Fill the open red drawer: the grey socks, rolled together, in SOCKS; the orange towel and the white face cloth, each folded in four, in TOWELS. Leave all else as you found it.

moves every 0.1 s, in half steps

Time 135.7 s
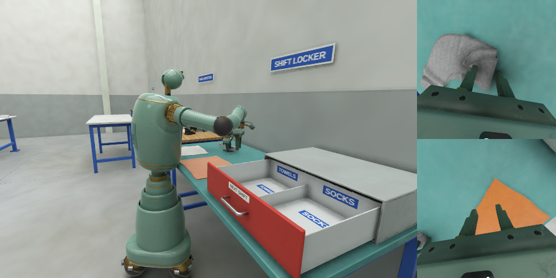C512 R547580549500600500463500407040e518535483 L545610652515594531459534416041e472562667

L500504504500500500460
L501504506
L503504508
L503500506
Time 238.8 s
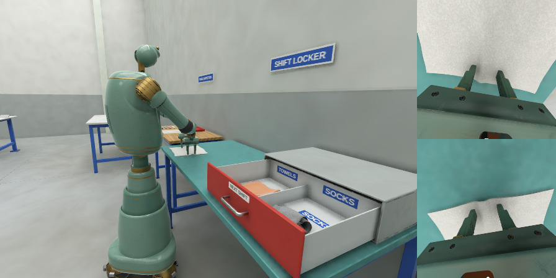C512 R467611627500600500407500464040e466545555 L450611679500600500406500465038e387526696

R494506497500500500490 L494506497500500502490
R494506495500500500490 L492506497500498502490
R492506495500500500490 L492504497498498500490
R494506495498500500490 L490504497498500500490
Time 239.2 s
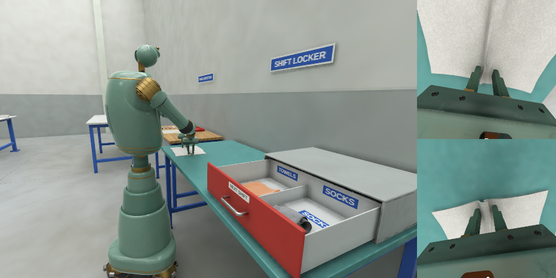C512 R466611627500600501407500464020e466546554 L449611679501600500407500464018e386526696

R494504495498500500490 L490504497500500502490
R494504495500502500490 L492504497500500502491
R494504495500502500492 L492504497500500500492
R494504497500500500494 L492504497500500500495
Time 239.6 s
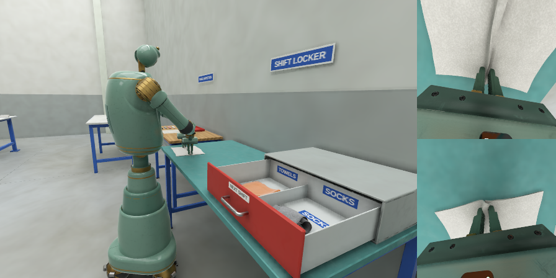C512 R465611626500600501406500465011e466546554 L448611678501600500407501464007e385526696

R494504497498500500494
R496504498498500502495 L496504500
hold
R500504498500500500500
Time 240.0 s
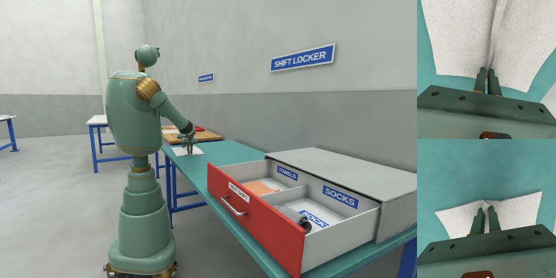C512 R465611626500600500406500465010e466546554 L448611678501600500407501464007e385526696

hold
hold
R515484490 L509484491
R534464482 L524464482
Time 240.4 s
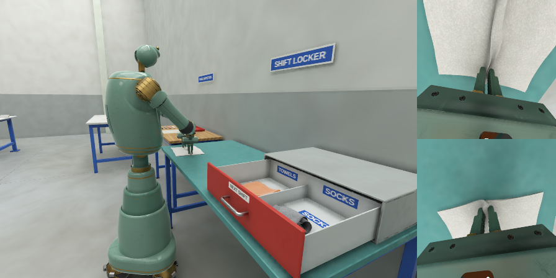C512 R467609625500600500407500465010e467546553 L449609677500600500407500464007e385526696

R551444475500498500500 L539442474
R558432470 L546432469500498500500
R560430468 L548430465
R562436464498498502500 L550436461500498502500
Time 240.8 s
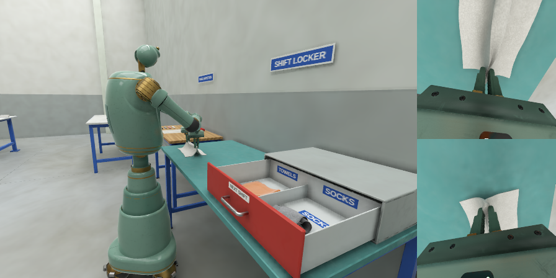C512 R479595619500600501407501463010e476542546 L459595670500600500407500463007e393523696

R563442461 L553442459500496502500
R563448457500496500500 L555448456
R563452453 L558452452502496500500
R561456452498498500500 L556456452
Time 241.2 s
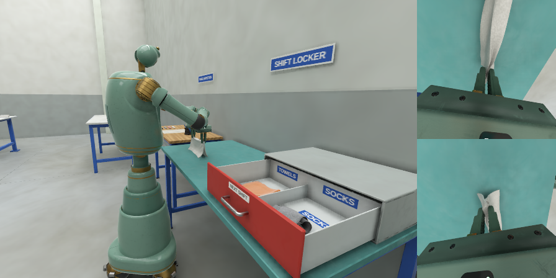C512 R493584610500600501408500461010e485537538 L472584660500600500408500461007e406520693

R557462454498498500500 L551462453500496500500
R545472459500498500500 L539474456
R518496464500498500500 L514498463500498498500
R491522469 L489522469
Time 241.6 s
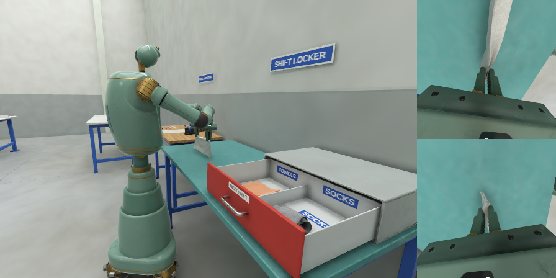C512 R500581601500600501408500460010e489533530 L478581651500600500409500459007e416519688

R465544472500498496500 L465542474500498496500
R450554475501498494500 L448552474503500494500
R442558476503500492500 L440558475503500492500
R441560473503500492500 L439560473503500490500
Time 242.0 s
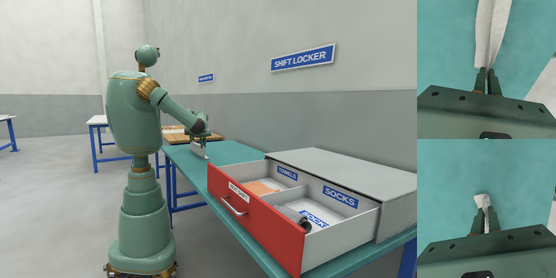C512 R490593596505600502409505459010e485541523 L467593646505600502409505459007e410525688

R441560473503500490500 L441558473503500490500
R443556474503500490500e461544466 L442554476505500490500
R446552476505500489500 L446550478505498489500
R450548478505500489500 L452546479505498487500
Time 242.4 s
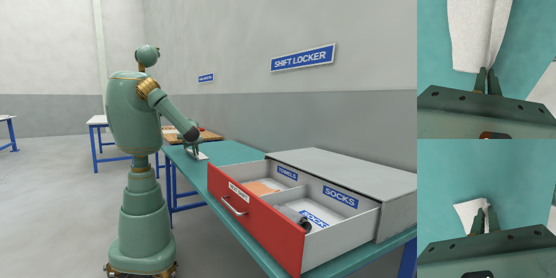C512 R478605590513599506410514460010e478550515 L456604641513599506410514459007e401532688

R458540481505500489500 L458540481505500489500
R467530486503500490500 L467530486503500490500
R483516492 L483516492
hold
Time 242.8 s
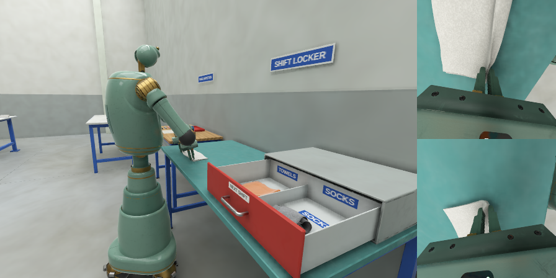C512 R472610588518598508410520460010e473554512 L450610638518598508411520460007e396537687

hold
R500500498
hold
R498500498 L498500500
hold
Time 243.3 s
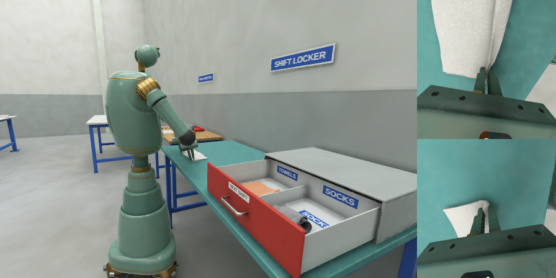C512 R472610588518598508410520460010e473554511 L450610638518598507411519460007e396537687

hold
hold
R500500498500500500540 L500500500502500500540
R500500500500500500540 L500500500502500500540
R500500500500500500537 L500498500500500500540
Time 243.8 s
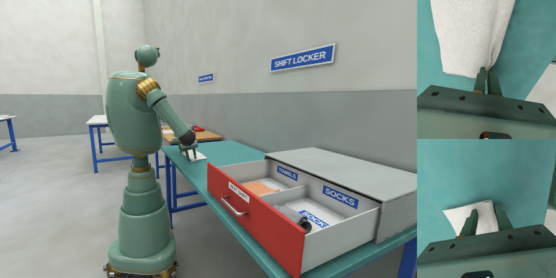C512 R472610588518598508410520460050e473554511 L450610638518598508410519460007e396537687

L500498500500500498540
L500500500500500498540
L498500498500500500523
hold
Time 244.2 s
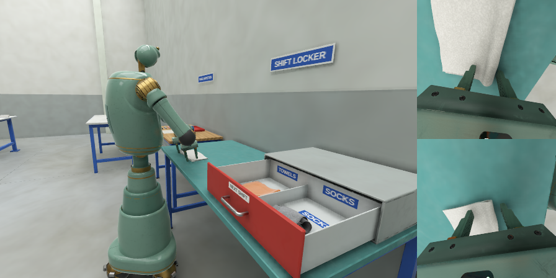C512 R472610588518598508410520460060e473554511 L450610638518598508411520460047e396537687

hold
L500500500
hold
hold
hold
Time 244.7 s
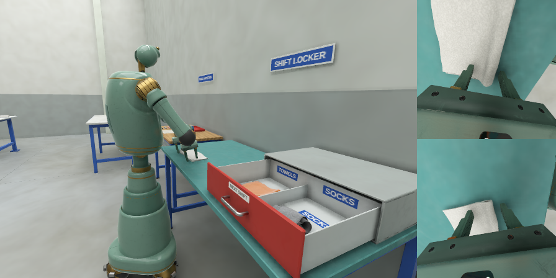C512 R472610588518598508410520460060e473554511 L450610638518598508411520460056e396537687

R496492498 L496492500
R490480495 L490480497
R487464495 L489464495
R488448497 L490448497
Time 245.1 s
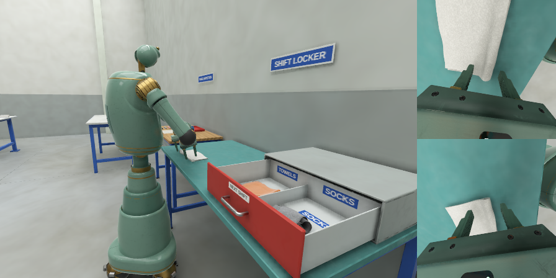C512 R470604587518598508410520460060e473554511 L448604637518598508411520460056e396536688

R496438502500504500500 L496438504
R503436510502512502500 L505434513500500502500
R506444521502524504500 L509444527500500504500
R507458529501538506500 L511458543497500506500
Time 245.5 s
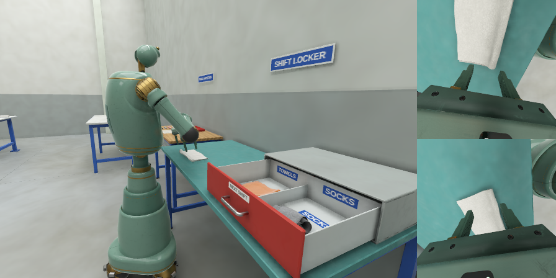C512 R471592590517598507406518472060e477551515 L449591641517598507410518460056e396529692

R504472539501550506500 L510472555497500506500
R503480543503558506500 L509480561497500508500
R503484545503562508500 L511484564497500508500
R503486545503562508500 L511484564497500508500
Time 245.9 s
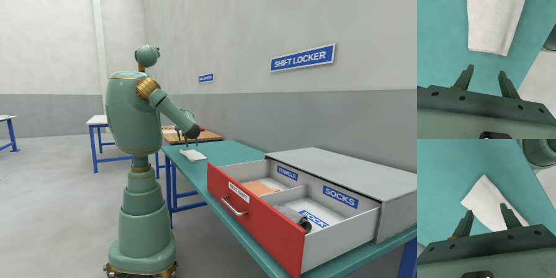C512 R472588599513599502402513515060e478548526 L451587655511599505409513459056e391522697

R501486544505562509500 L511484564497500508500
R501484544505562509500e499486546 L511484566497500506500
R501484544503562508500e497486546 L509486563497500506500
R501484544503562506500 L509484563497500508500
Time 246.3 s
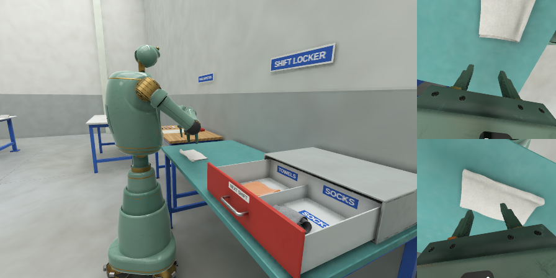C512 R472585609507600499419507558060e479545537 L454584668506600502409507459056e387517700

R501486544505562507500 L509484563497500508500
R503486545505560509500 L511484564497500508500
R502486540505554507500 L510486557499500506500
R500488534504546504500e493490529 L507488547500500504500
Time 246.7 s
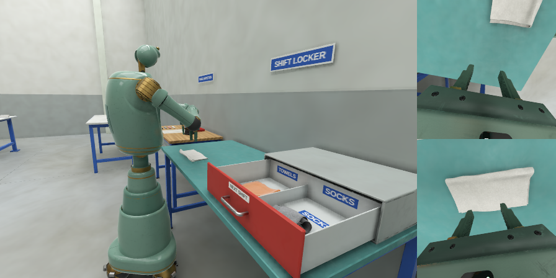C512 R473582618501600499450501587060e479540546 L456581682501600500409501459056e387514701

R500492522504532504500e492496519 L503492532500500504500
R501496510502514502500 L500496514
hold
hold
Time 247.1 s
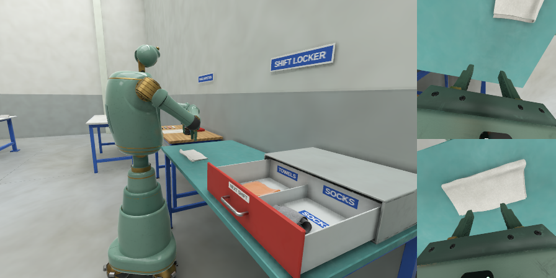C512 R473582620500600500460500591060e477539549 L456580684500600500409500459056e387513701

hold
R494526499500496500512
R490554501500492500500 L500498500
R488572501500492500500
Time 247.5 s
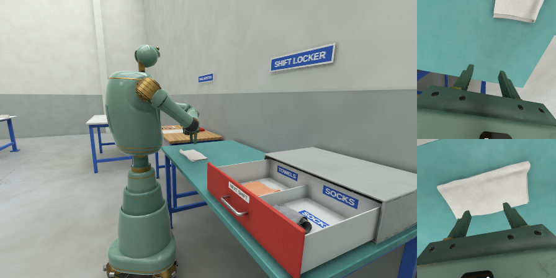C512 R471589620500600500456500590072e475542548 L456580685500600500409500459056e387513701

R488578501500492498500
R490572501502492498500
R494558499
R498550498
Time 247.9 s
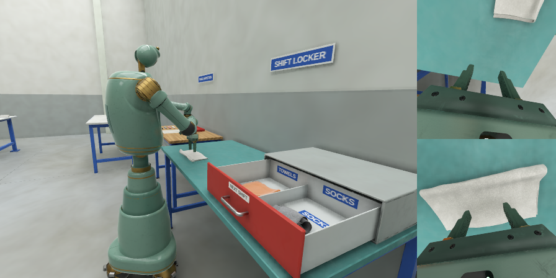C512 R470604620500600500453500588072e470548548 L456580685500600500409500459056e387513701

R500544498500500500500
R500538500
R500530500
R500516500
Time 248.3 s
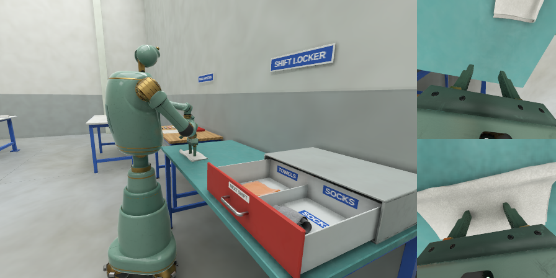C512 R470611621500600500453500588072e467549548 L456580685500600500409500459056e387513701

R500506498
R500508498
hold
R498506498500500500490
R498506500500500500490
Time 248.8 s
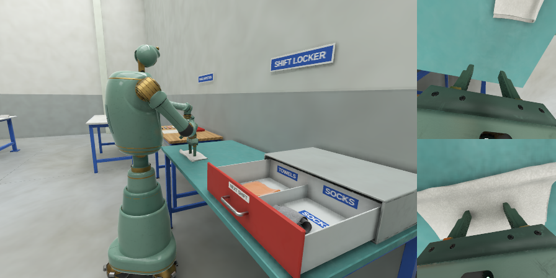C512 R470611621500600500453500588063e467549548 L456580684500600500409500459056e387513701

R498506502500500500490
R498506504500500500490
R498506504498500500490
R496506504498500500490
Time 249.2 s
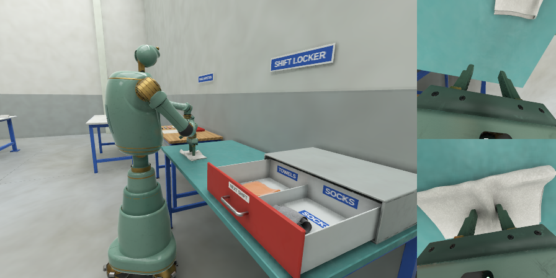C512 R469611622500600500453500588043e467549549 L456580684500600500409500459056e387513701

R496506504500500500490 L500500500
R496504504500500500490
R496504502500500500490
R496506504500500502490
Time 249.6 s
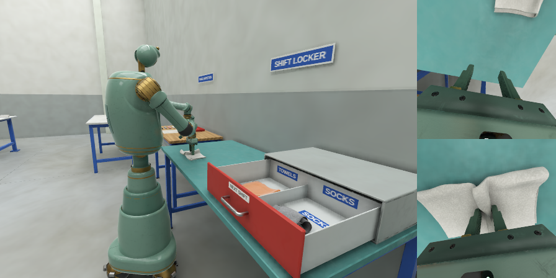C512 R469611623500600500452500588024e466549550 L456580684500600500409500459056e387513701

R498504504500500502490
R498504502500500500490
R498506500500502500492
R498506500500502500492
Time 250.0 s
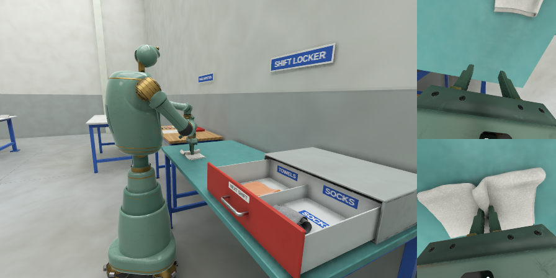C512 R468611623500600500453500588011e466549551 L456580684500600500409500459056e387513701

R498504498500500500494
R498506498500500500495
R500506498500500500495
R498504498500500500495
hold
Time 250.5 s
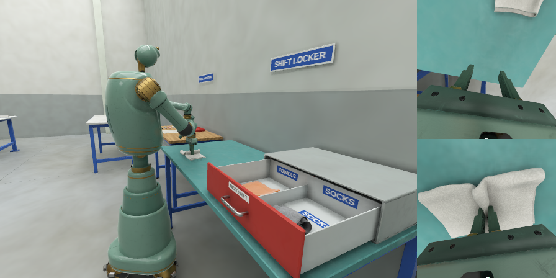C512 R468610623501600500453500588009e466549551 L456580684500600500409500459056e387513701

R500502498
R500482496500506502500
R501456494500512502500
R503432492500518500500
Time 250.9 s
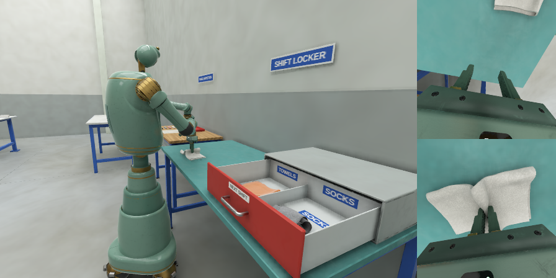C512 R469604622500600500458499591008e467549550 L456580685500600500409500459056e387513701

R503418492500520500500
R505412490498522500500
R508414485498522500500
R517422470500524500500
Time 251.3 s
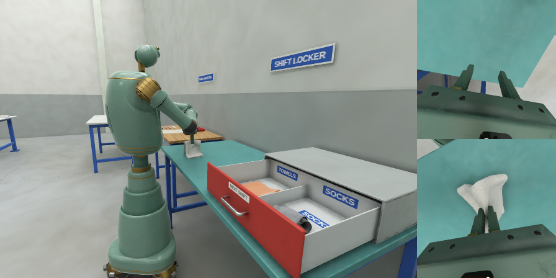C512 R470586620500600501472499596008e472545548 L456580685500600500409500459056e387513701

R527436451500524502500
R536452431498522502500
R543462418498522502500
R546466412498524500500
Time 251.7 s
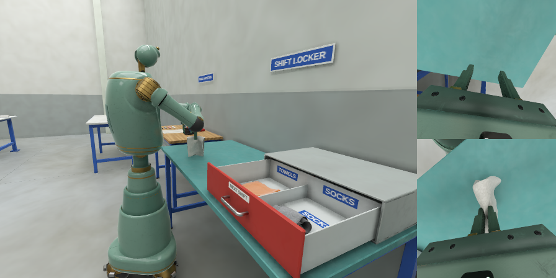C512 R478577605500600501489499599008e483540536 L456580685500600500409500459056e387513701

R546466412498524500500e552456413
R548466411498522502500e544456412
R548466411500522502500e532462413
R548466411500524500500e522466412
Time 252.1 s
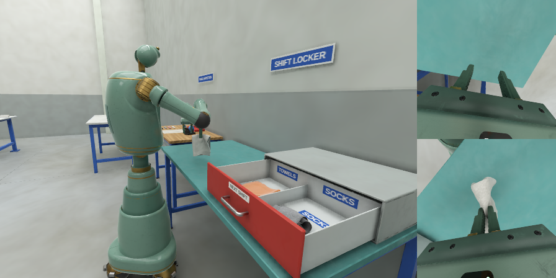C512 R489570586500600501505499600008e492532517 L456580685500600500409500459056e387513701

R546466410498524500500e513466415
R546466410498524502500e507464416
R546466410498522502500e501464416
R548466411498522500500e495464417
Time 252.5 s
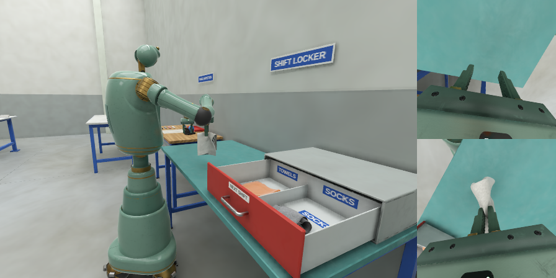C512 R499563567500600500521500598008e493525499 L456580685500600500409500459056e387513701

R548466411498524500500e491464419
R546466410500524500500e486464422
R546468410500522500500e480466425
R546468412498522500500e477466431
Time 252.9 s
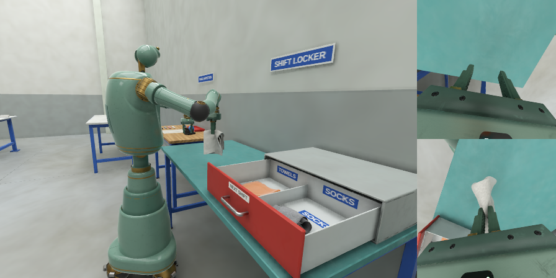C512 R509556548500600501537499593008e490518481 L456580685500600500409500459056e387513701

R546468412498522500500e476466439
R546468412498522500500e474466443
R546466410500522500500e473468449
R546466412500524500500
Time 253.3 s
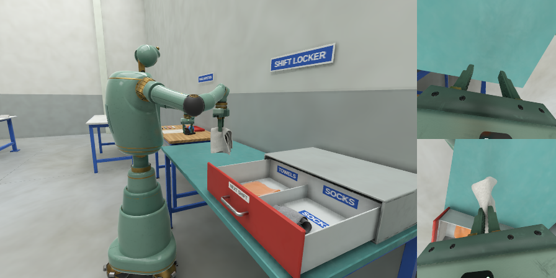C512 R519549529500600501552499586008e485511469 L456580684500600500409500459056e387513701

R544468412498524500500
R545468414498522500500
R545468414500522500500
R546472412500522500500
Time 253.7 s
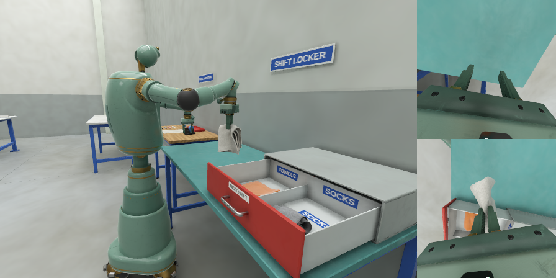C512 R530543511499600501565500576008e480504461 L456580685500600500409500459056e387513701

R546478410498522498500
R546486410498524498500
R546494408498524500500
R548498409498524500500
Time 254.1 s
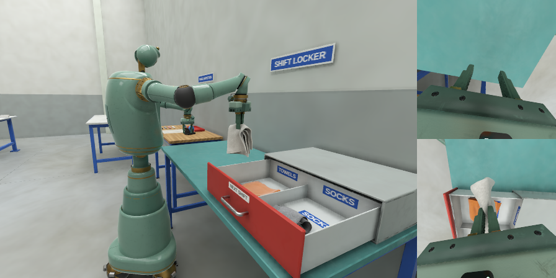C512 R540540491499600500577500564008e477501458 L456580684500600500409500459056e387513701

R548498411498524498500
R548498411498522498500e513508513
R548500411498522498500
R548506413498524500500
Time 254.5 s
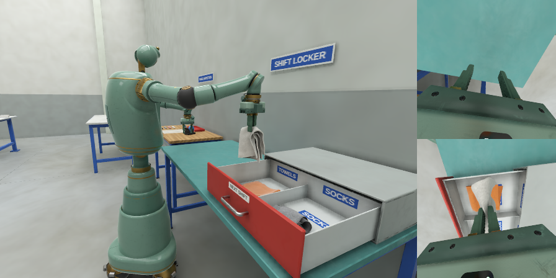C512 R551540472499600501587500550008e480502461 L456580684500600500409500459056e387513701

R543508420498522498500
R533518439498516498500
R520524460496510498500
R510516481
